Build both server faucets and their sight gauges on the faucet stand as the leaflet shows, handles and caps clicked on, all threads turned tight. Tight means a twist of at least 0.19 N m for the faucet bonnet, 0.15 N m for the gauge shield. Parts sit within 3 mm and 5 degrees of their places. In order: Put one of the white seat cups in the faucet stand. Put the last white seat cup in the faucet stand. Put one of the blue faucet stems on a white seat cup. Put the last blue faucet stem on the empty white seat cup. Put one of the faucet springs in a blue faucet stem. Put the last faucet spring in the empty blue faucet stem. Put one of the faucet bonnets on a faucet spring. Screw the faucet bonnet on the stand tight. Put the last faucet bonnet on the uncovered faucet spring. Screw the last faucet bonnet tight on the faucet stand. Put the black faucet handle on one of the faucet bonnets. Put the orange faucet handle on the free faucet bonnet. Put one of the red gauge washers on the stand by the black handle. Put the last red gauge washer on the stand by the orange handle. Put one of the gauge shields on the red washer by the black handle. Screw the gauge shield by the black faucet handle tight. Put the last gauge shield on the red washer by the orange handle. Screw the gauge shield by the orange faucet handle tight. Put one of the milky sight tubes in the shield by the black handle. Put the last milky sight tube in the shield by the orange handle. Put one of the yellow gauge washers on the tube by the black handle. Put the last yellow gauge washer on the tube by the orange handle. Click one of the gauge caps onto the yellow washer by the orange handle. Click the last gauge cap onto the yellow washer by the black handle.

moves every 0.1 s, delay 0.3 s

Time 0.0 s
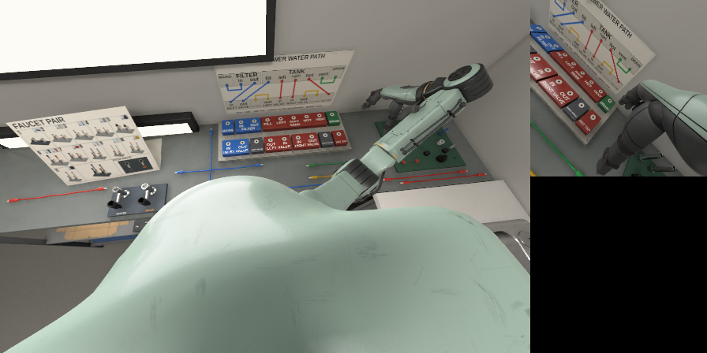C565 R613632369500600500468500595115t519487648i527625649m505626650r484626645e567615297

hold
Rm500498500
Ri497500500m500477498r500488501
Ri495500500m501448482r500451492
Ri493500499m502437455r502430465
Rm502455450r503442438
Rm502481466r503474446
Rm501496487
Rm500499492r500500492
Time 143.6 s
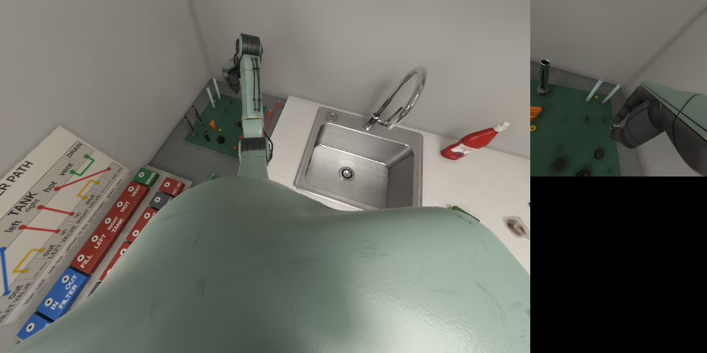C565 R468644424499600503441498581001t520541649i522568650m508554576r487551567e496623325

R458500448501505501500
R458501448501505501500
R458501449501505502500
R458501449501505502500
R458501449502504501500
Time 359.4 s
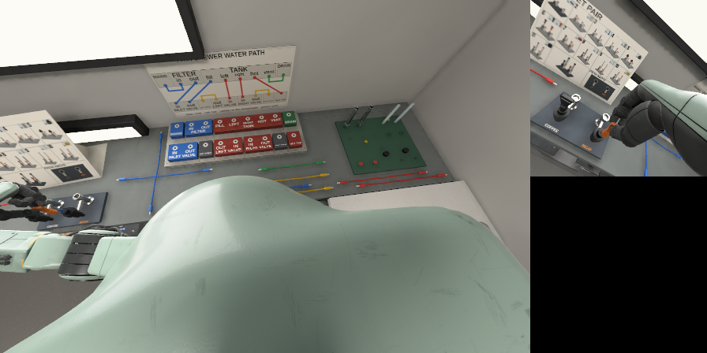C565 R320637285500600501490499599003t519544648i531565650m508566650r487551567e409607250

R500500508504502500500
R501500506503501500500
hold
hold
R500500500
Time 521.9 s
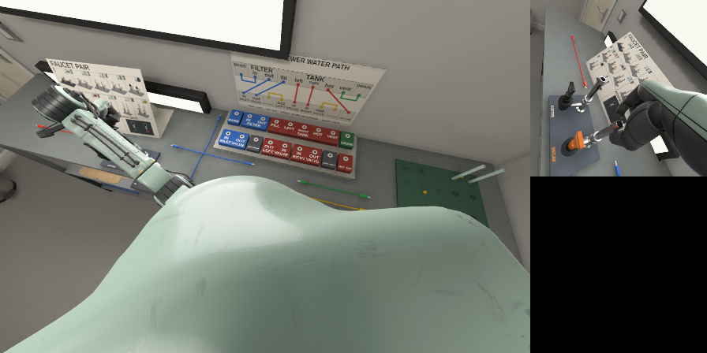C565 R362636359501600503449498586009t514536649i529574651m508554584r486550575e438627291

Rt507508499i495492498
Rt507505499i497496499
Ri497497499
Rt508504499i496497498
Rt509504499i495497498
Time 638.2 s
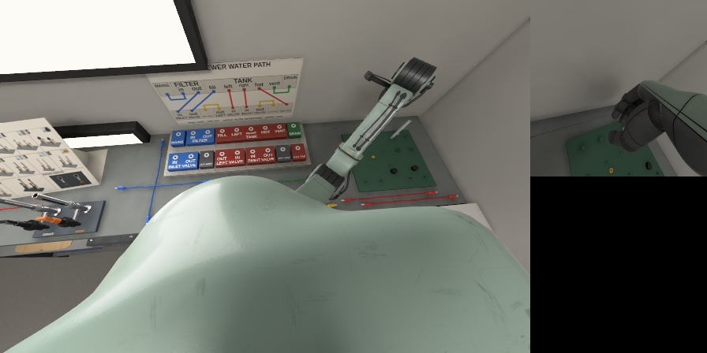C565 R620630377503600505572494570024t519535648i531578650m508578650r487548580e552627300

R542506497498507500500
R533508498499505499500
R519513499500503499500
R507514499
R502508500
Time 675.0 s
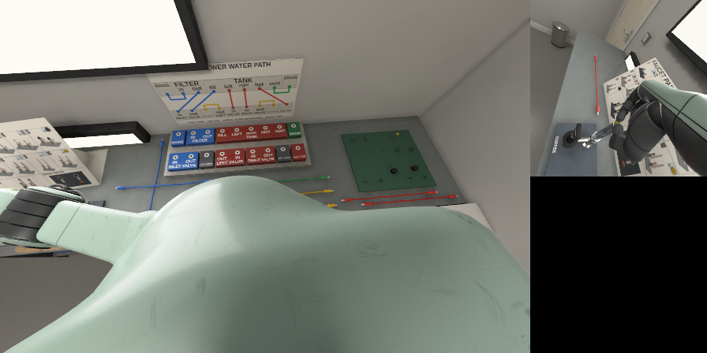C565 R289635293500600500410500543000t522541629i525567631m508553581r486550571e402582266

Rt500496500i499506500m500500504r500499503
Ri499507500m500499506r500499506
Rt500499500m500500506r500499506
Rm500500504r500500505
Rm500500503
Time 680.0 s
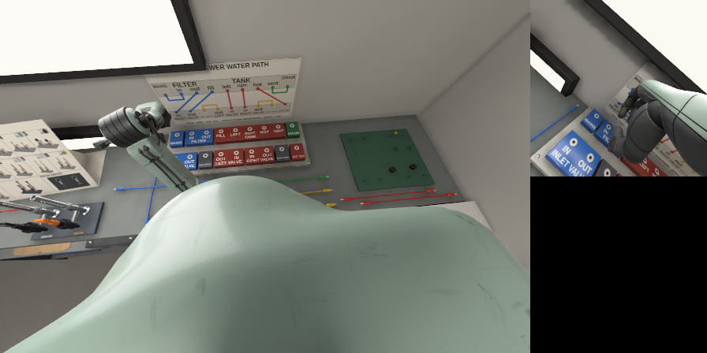C565 R413627350495598517473483595009t522536629i524577631m508552589r487549579e462648280

B500500453
B500500448
B500500444
R501500501 B500500440
B500500437
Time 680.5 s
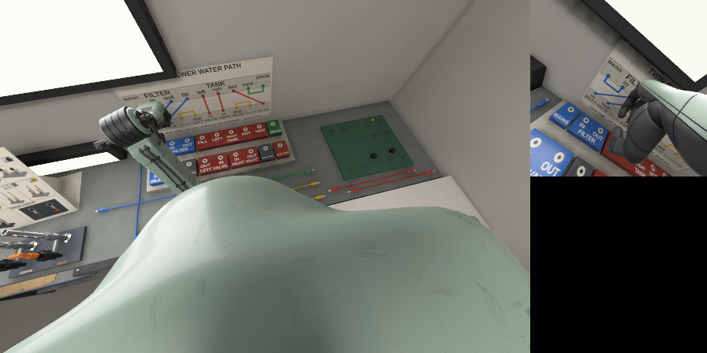C565 R413627350495599517473483595009t522536629i524577631m508552589r487549579e461648280

B500500435
B500500434
B500500435
B500500436
B500500438
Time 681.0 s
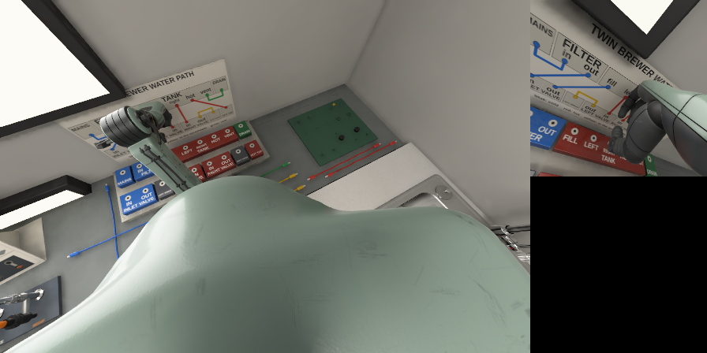C565 R413627351495599516473483595009t522536629i524577631m508552589r487549579e461648280

B500500442
B500500446
B500500451
B500500457
R499500499 B500500464
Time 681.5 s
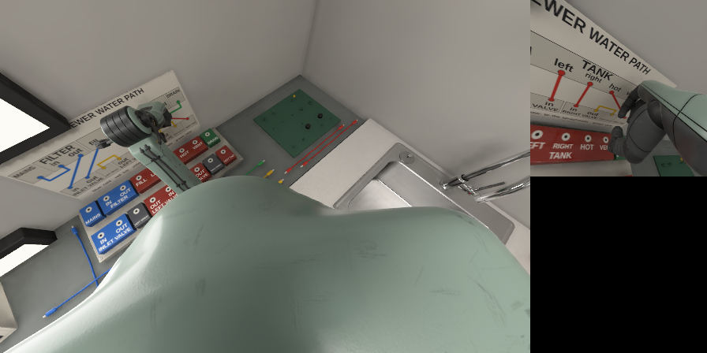C565 R413627351495599516473483595009t522536629i524577631m508552589r487549579e461648280

B500500470
B500500478
B500500486
R499500499
hold
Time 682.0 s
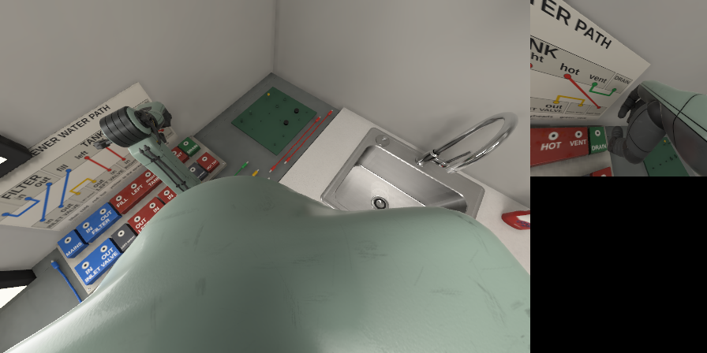C565 R413627350495599516473483595009t522536629i524577631m508552589r487549579e462648280

hold
hold
hold
R507500511499502500500
R515499522499504500500
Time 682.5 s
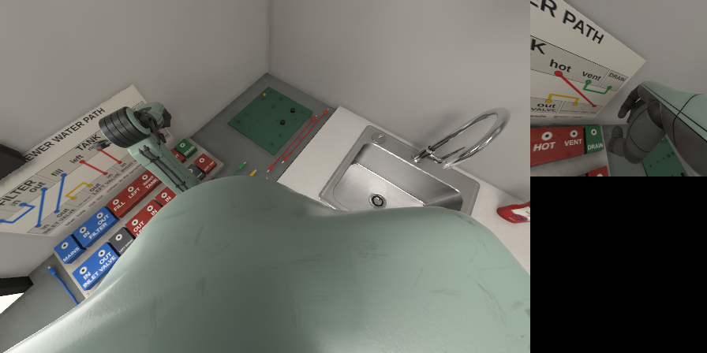C565 R413627350495599517473483595009t522536629i524577631m508552589r487549579e463648281

R521499532499506500500
R526500538498507500500
R531499544498508500500
R535498549498509500500
R537498551498509499500
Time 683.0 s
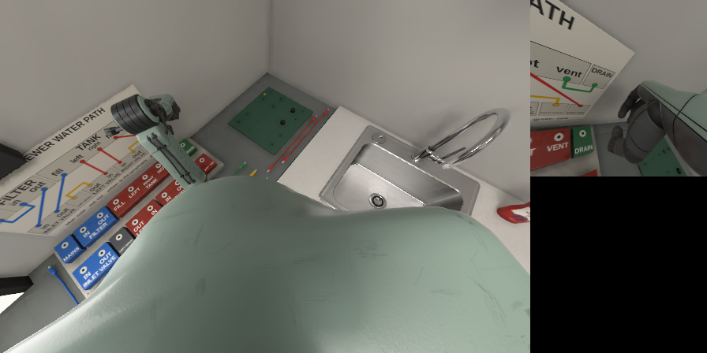C565 R420627361497599515480485597009t522536629i524577631m508552589r487549579e464646285

R539499552498509499500
R539500551499509500500
R539499550499509500500
R540499549499509500500
R541499550499509500500
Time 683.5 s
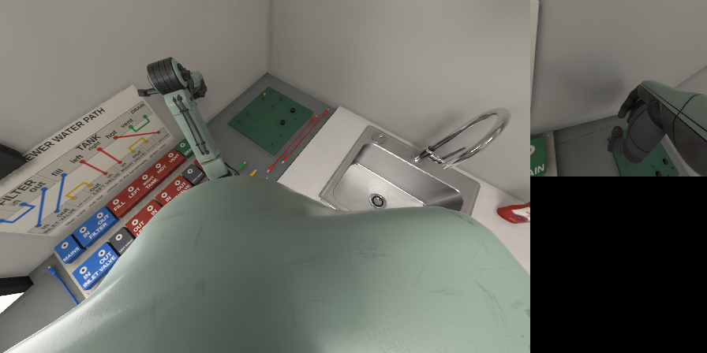C565 R440627388499600510496490599009t522536629i524577631m508552589r487549579e470639301

R541499549499508500500
R541499548499508500500
R542499548499508500500
R542499548499508500500
R542499547500508500500
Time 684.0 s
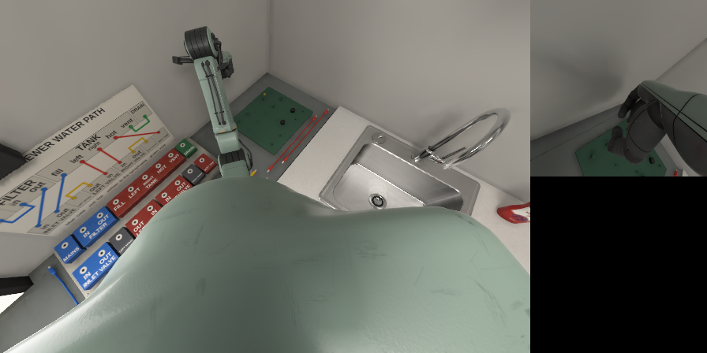C565 R463627415500600505512495599009t522536629i524577631m508552589r487549579e479629317

R540499545500508500500
R537499540500507500500
R533500536500506500500
R529500532500505500500
R525499528501504500500
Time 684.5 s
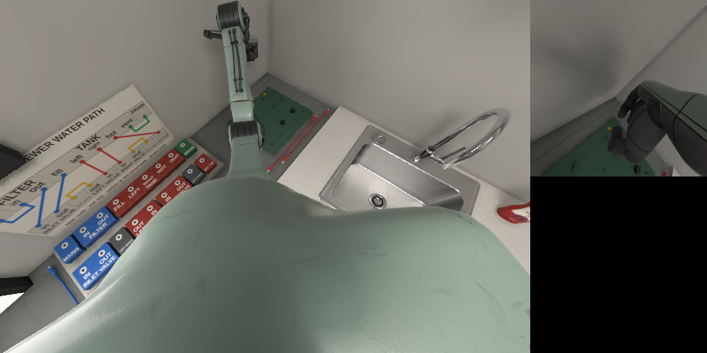C565 R486626440500600501527499596009t522536629i524577631m508552589r487549579e489612332

R521499523501504500500
R516499518501503500500
R509499511
hold
hold
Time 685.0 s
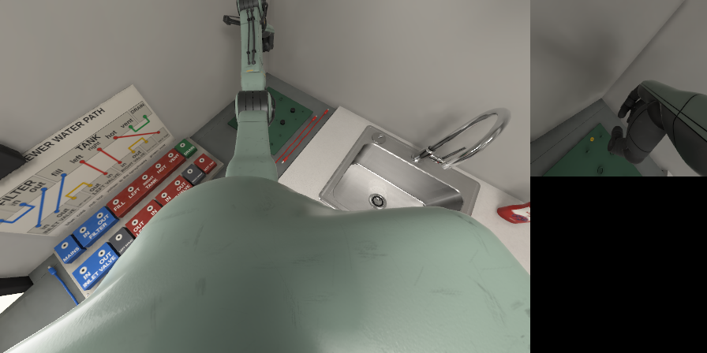C565 R501627455499600499535501594009t522536629i524577631m508552589r487549579e497593341

hold
hold
hold
R500501500
R500506500e499504500
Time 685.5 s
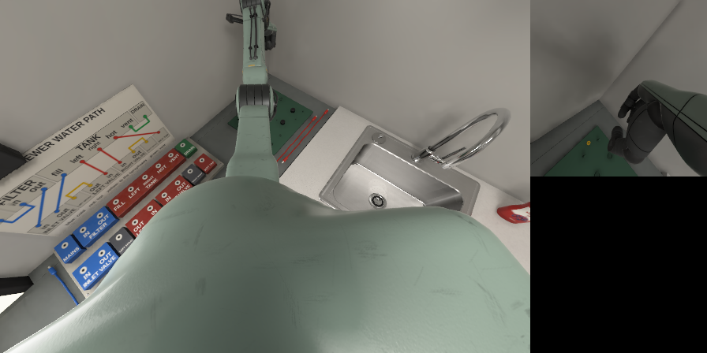C565 R503626456499600500536500593009t522536629i524577631m508552589r487549579e498590343

R500512500e499510500
R500518500e499516500
R500521500e499519500
R500520500e499519500
R500518500e499518500
R500517499e499518500
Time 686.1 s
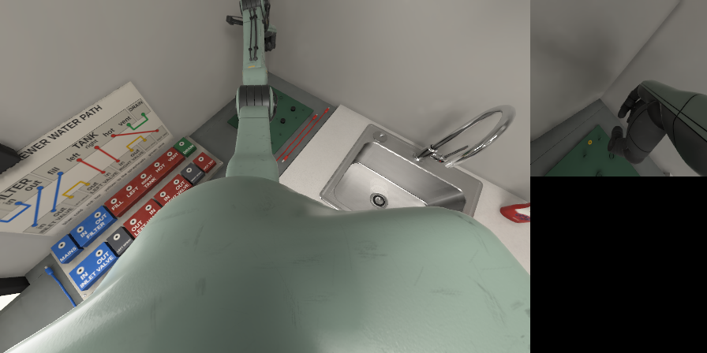C565 R503628457500600500536500593009t522536629i524577631m508552589r487549579e498590343

R500516499e499517501
R500517500e499517501
R500518500e499517501
R500516500e499516501
R500517500e499517501
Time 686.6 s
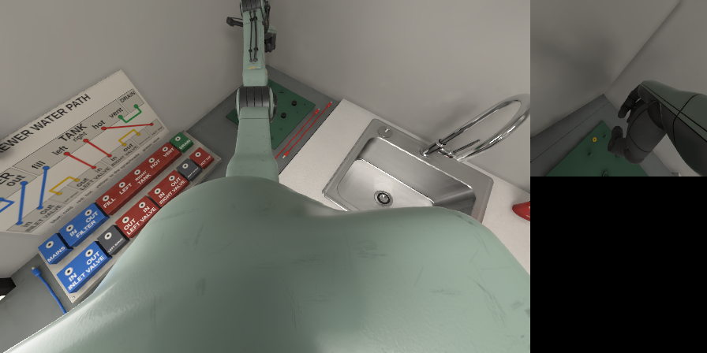C565 R503629456500600500536500593009t522536629i524577631m508552589r487549579e498591343

R500518500e499518501
R500519500e499519500
R500517500e499518500
R500517499e499518501
R500517499e499518501
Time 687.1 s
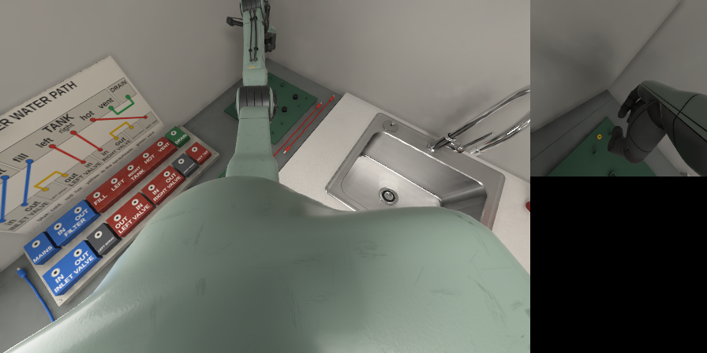C565 R503629457500600500536500593009t522536629i524577631m508552589r487549579e498590343

R500518500e499517501
R500517500e499516501
R500515500e499515501
R500515500e499515501
R500512500e499514501
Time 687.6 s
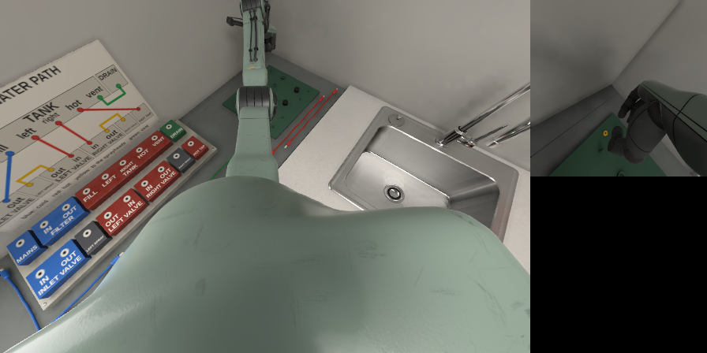C565 R503629457500600500536500593009t522536629i524577631m508552589r487549579e498590343

R500506500e499510501
Re499504502
hold
hold
hold
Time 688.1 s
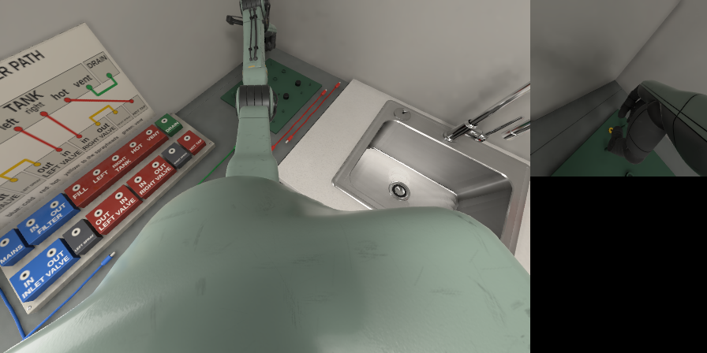C566 R503627457500600500536500593009t522536629i524577631m508552589r487549579e498590343

R499500500500501500500
R499494500500507499500
R499487500499513499500
R499486500499513500500
R500489499500511500500
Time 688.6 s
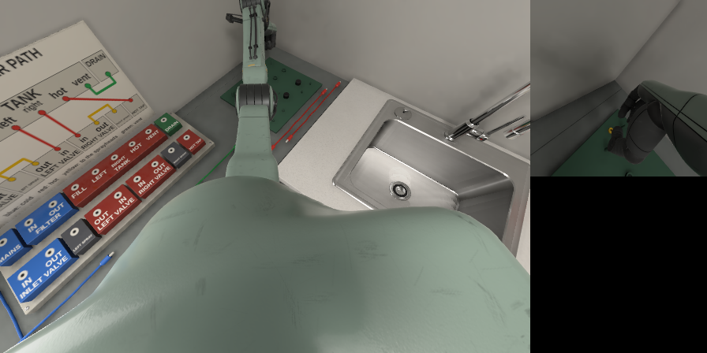C565 R503626457499600500536500593009t522536629i524577631m508552589r487549579e498589343

R500494500500507499500
hold
hold
hold
hold
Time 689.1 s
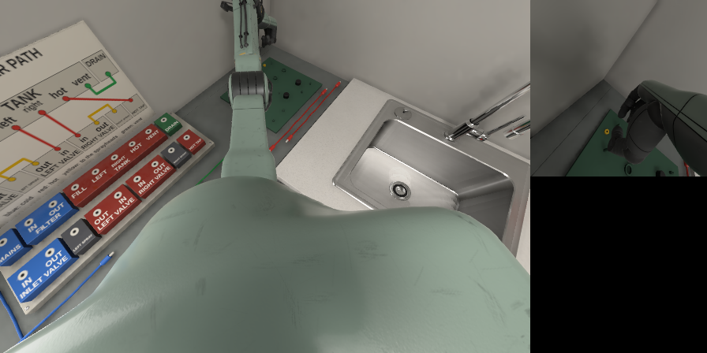C565 R502620457500600500554500584009t522536629i524577631m508552589r487549579e494581345

hold
hold
R500501500
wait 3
R503510499
R505521498500500501500
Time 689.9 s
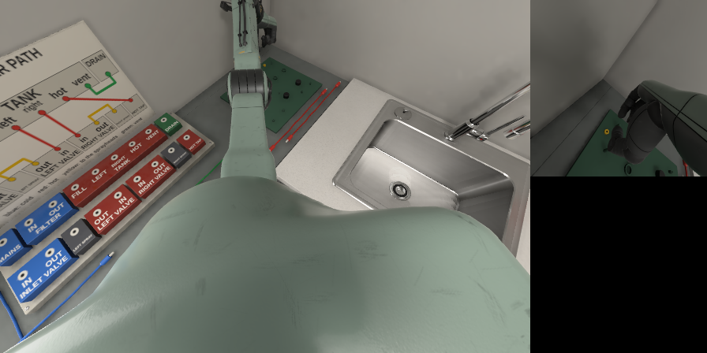C565 R502621457501600499555500584009t522536629i524577631m508552589r487549579e494581345

R506526499
R504524500
R502522499
R501516499501501500500
R501509500
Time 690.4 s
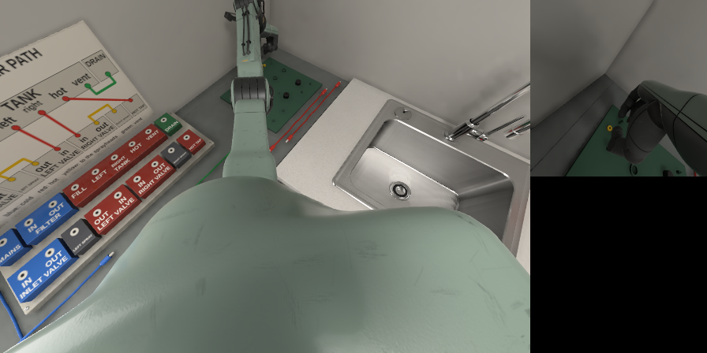C565 R504629456500600499555501584009t522536629i524577631m508552589r487549579e495585344

hold
hold
hold
hold
hold
R501502502500499500500
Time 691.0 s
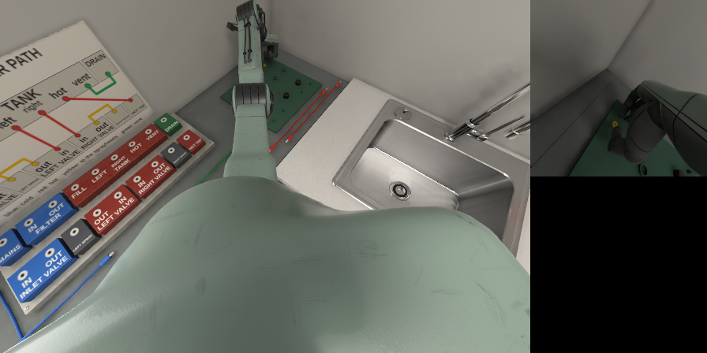C565 R505635456500600500555500583009t522536629i524577631m508552589r487549579e495589343

R502504504
R502506503
R501508502
R500507501
R500505501
hold
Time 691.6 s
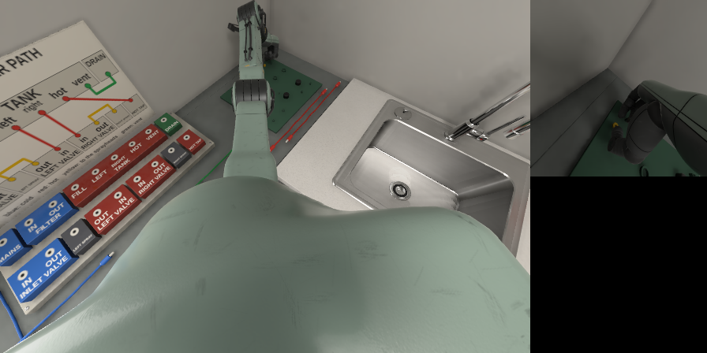C565 R506637457500600500555500584009t522536629i524577631m508552589r487549579e496587344

hold
Rt500500499
hold
Rt500499499
hold
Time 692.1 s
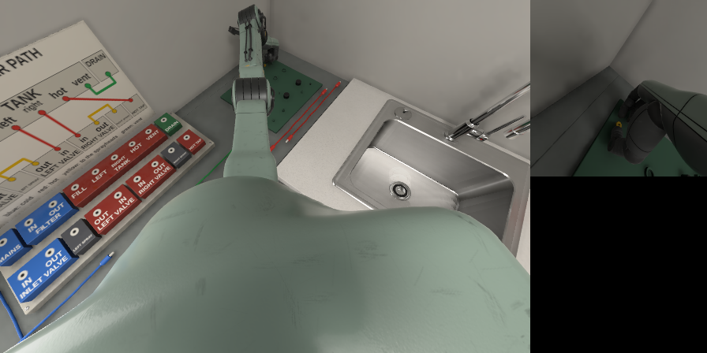C565 R506639458500600500555500584009t522536629i524577631m508552589r487549579e496586344

R500501500t500500501
R500502500
Ri500498500
Rt500504500i500495500
R500501500t500505500i500495500
Ri501494500
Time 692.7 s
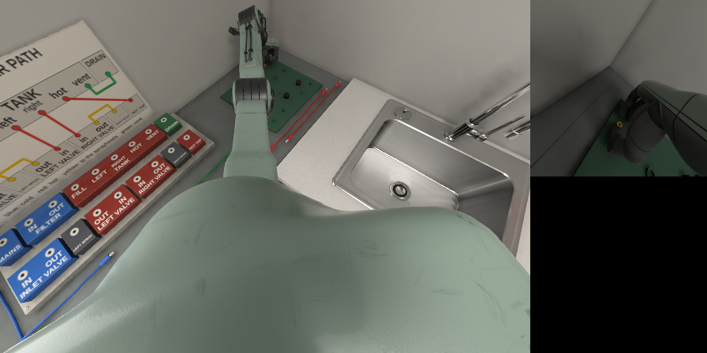C565 R506640458500600500555500584010t522535629i524577631m508552589r487549579e496586344

Ri501495500
R500501499i501495500
Rt499503500i500495500
R500502500t499504500i500495500
Rt500500499i500499499
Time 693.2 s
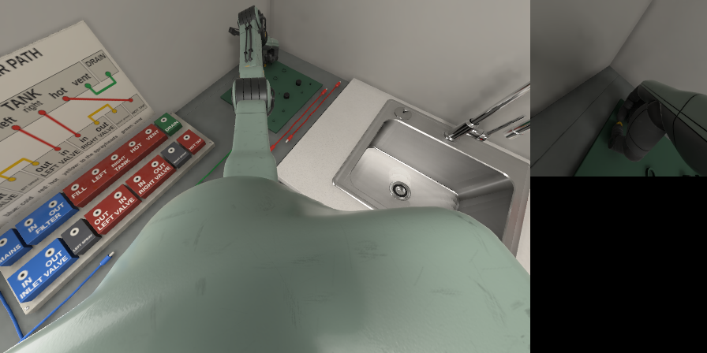C565 R506640458500600500555500584001t523540629i525569631m508552589r487549579e496586344

R500502500t501503498i501498498m500500498r500500499
R500502500i501497498m500499496r500500496
hold
Rt500504499m500500496r500500496
Rm500500496r500500497
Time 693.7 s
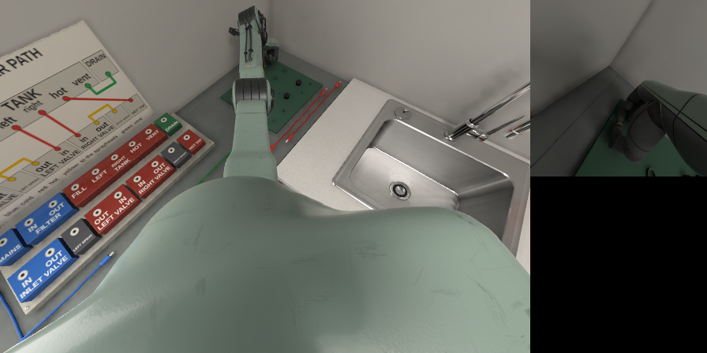C565 R506640458500600500555500584000t523540629i525567631m508552588r487549579e496586344

hold
Rt500504498m500501497r500501498
R500499500
R500497500
R500494500
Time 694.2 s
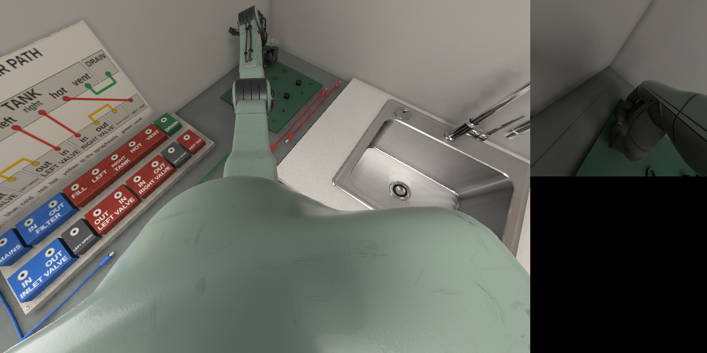C565 R506640458500600500555500584000t522541629i525567631m508552582r487549573e496586344

R500491500
hold
Rt500503499r500500499
R500500500
Rm500500501r500500501
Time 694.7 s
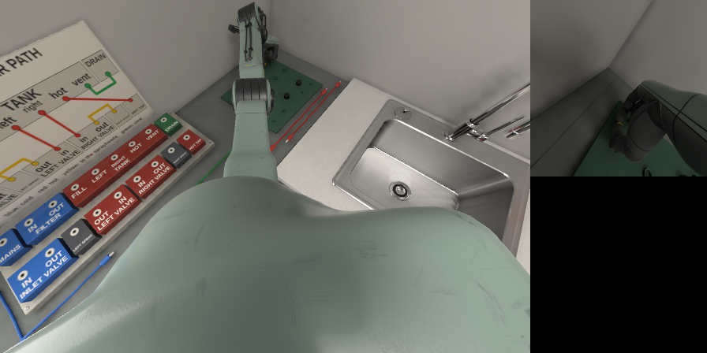C565 R506637458500600500555500584000t522541629i525567631m508553580r487550572e496586344

Rt501503499
hold
hold
hold
hold
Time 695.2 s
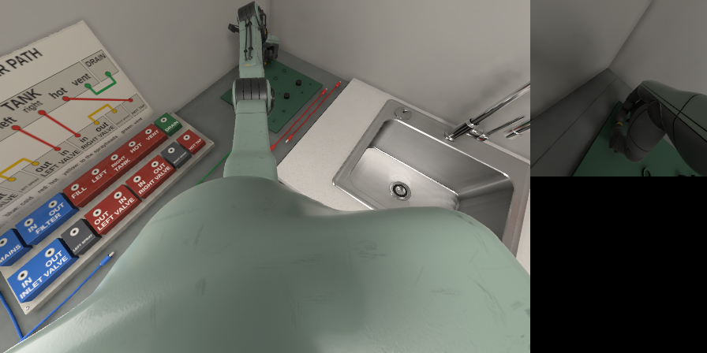C565 R506637458500600500555500584000t522541629i525567631m508553581r487550573e496586344

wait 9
R500498500
R500494500e500492501
R500488500e500485501
R500482500e500481500
R500478499e500478500
R500473499e500476501
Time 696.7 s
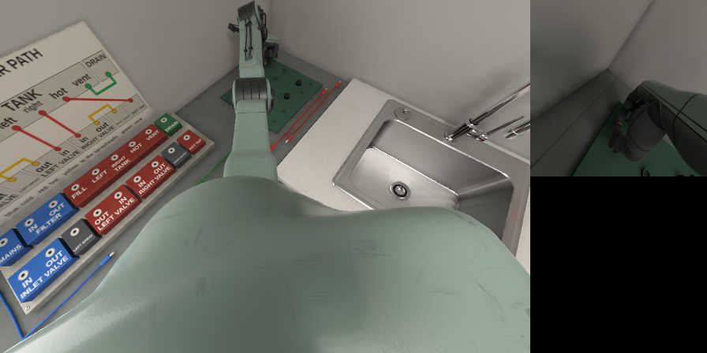C566 R506637458500600500555500584000t522541629i525567631m508553581r486550573e496586344

R500471500e500476501
R500475500e500476501
R500478499e500477500
R500479500e500478500
R500478500e500477500
